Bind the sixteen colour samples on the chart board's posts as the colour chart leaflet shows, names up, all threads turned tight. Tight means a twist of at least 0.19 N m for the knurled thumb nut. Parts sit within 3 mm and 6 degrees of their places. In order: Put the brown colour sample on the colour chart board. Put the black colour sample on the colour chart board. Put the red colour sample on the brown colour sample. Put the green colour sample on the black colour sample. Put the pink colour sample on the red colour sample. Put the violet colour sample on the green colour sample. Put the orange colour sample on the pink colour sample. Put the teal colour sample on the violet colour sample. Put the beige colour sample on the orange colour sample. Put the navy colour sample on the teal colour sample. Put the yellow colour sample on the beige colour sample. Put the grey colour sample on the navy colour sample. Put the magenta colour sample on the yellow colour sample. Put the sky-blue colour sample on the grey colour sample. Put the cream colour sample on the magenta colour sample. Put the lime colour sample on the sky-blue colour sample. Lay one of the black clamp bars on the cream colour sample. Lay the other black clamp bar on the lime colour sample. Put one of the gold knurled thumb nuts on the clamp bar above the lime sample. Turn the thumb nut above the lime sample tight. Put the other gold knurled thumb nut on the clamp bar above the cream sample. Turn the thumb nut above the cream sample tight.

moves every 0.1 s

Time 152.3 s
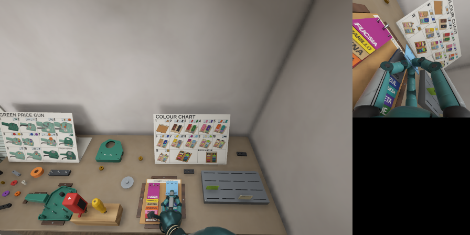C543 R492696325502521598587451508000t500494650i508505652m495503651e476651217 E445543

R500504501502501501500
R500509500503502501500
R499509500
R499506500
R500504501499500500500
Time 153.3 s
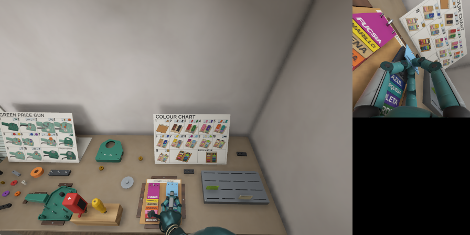C543 R492701326504526597588453509000t500494650i508505652m495503651e478651218 E445543

R500501500
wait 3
Rt500524482i466480468m531482469
Rt500509492i482489485m516491486
Rt500491501i503502498m494503499
Rt500484503i511506501m486508502
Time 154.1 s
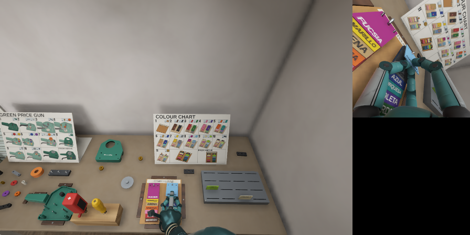C543 R492701326504528596588453510000t500492649i509505651m494503650e478651218 E445543

Ri512507502m484509503
Rt500489502i511506502m486508503
Rt500497500i504503501m495503501
hold
R500500499
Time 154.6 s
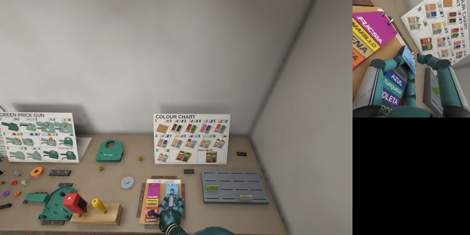C543 R492701326504528596588453510030t500477652i520512653m479512653e478651218 E445543

R500499496t500503499i497498498m503498498
R500498491t500506498i493496497m507496497
R499497486t500504499i495497498m505497498
R499493485500499498500
R500487487500497496500
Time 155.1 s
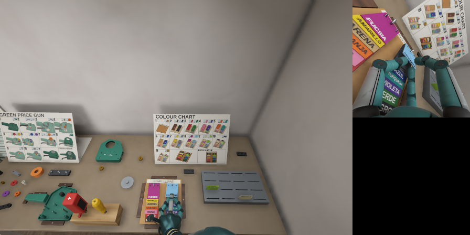C543 R492699320504528596587452511019t500482651i515509650m485509650e474650214 E445543

R504484491500491488500t500496501i504503502m496502502
R510485495500482476500
R519488499500476467500
R529493502499473462500
R538496504497472459500
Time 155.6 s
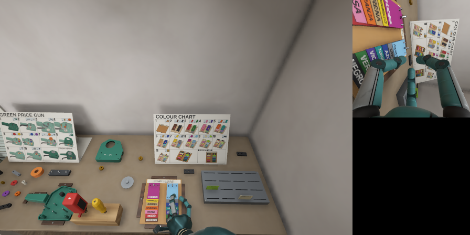C543 R499693317485531594549420534027t500478652i519511652m481511652e474651220 E445543

R543497505496472459500
R547497505495471460500
R549496504494470460500
R551495504492470461500
R553494505490469462500
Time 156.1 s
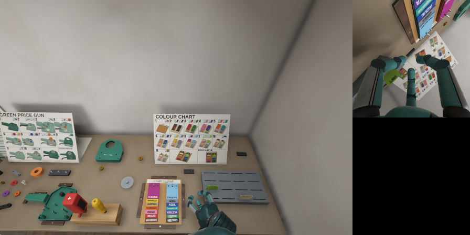C543 R523691319469557576463419546027t500478652i519511652m481511652e488653237 E445543

R554492505488469462500
R554491505487469463500
R554490506485469463500
R554489507483469464500
R553489507481470464500
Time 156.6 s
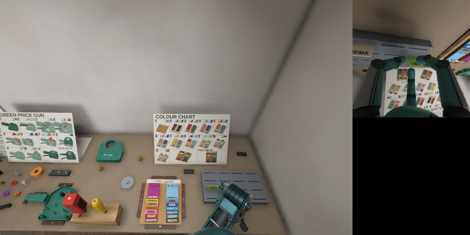C543 R553688320485590542405475518027t500478652i519511652m481511652e502650252 E445543

R551491508480471465500
R547493508478471465500
R540497508477473467500
R529501508479476471500
R516504506484481478500
